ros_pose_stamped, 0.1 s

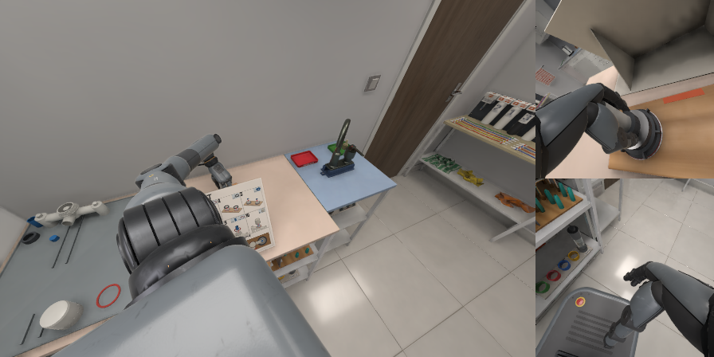R 189 -66 578, -37 37 -85, 90 -9 -43, 96, tips 17 -13 122, 29 106 123, 6 107 125, -18 107 121. L 256 652 901, 2 0 -100, -29 96 0, 40, tips 18 -18 123, 26 -74 124, 6 -75 124, -14 -42 56. Base. Head 54 46. Camera 94 62 1564, 41 57 -72, 81 -59 0
right_pose: {position: {x: 0.1893, y: -0.0661, z: 0.5782}, orientation: {x: -0.737, y: -0.618, z: 0.021, w: 0.272}}
right_gripper: {position: 0.0960}
right_thumb: {thumb_x: 0.0169, thumb_y: -0.0127, thumb_z: 0.1219}
right_index: {index_x: 0.0291, index_y: 0.1060, index_z: 0.1235}
right_middle: {middle_x: 0.0056, middle_y: 0.1071, middle_z: 0.1246}
right_ring: {ring_x: -0.0180, ring_y: 0.1069, ring_z: 0.1211}
left_pose: {position: {x: 0.2557, y: 0.6517, z: 0.9014}, orientation: {x: -0.145, y: 0.989, z: 0.000, w: 0.009}}
left_gripper: {position: 0.0400}
left_thumb: {thumb_x: 0.0178, thumb_y: -0.0182, thumb_z: 0.1234}
left_index: {index_x: 0.0260, index_y: -0.0741, index_z: 0.1244}
left_middle: {middle_x: 0.0056, middle_y: -0.0752, middle_z: 0.1241}
left_ring: {ring_x: -0.0135, ring_y: -0.0424, ring_z: 0.0563}
base: {forward: 0.0000, left: 0.0000, turn_left: 0.000}
head: {pan: 0.943, tilt: 0.800}

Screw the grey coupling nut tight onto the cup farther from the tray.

right_pose: {position: {x: 0.1901, y: -0.0651, z: 0.5781}, orientation: {x: -0.737, y: -0.618, z: 0.023, w: 0.272}}
right_thumb: {thumb_x: 0.0168, thumb_y: -0.0127, thumb_z: 0.1219}
right_index: {index_x: 0.0291, index_y: 0.1059, index_z: 0.1235}
right_middle: {middle_x: 0.0056, middle_y: 0.1070, middle_z: 0.1246}
right_ring: {ring_x: -0.0180, ring_y: 0.1068, ring_z: 0.1211}
left_pose: {position: {x: 0.2556, y: 0.6516, z: 0.8932}, orientation: {x: -0.067, y: 0.998, z: 0.000, w: 0.003}}
left_gripper: {position: 0.0250}
left_thumb: {thumb_x: 0.0206, thumb_y: -0.0629, thumb_z: 0.1055}
left_index: {index_x: 0.0241, index_y: -0.0511, index_z: 0.1174}
left_middle: {middle_x: 0.0056, middle_y: -0.0513, middle_z: 0.1161}
left_ring: {ring_x: -0.0134, ring_y: -0.0425, ring_z: 0.0571}
base: {forward: 0.0000, left: 0.0000, turn_left: -0.001}
head: {pan: 0.940, tilt: 0.799}
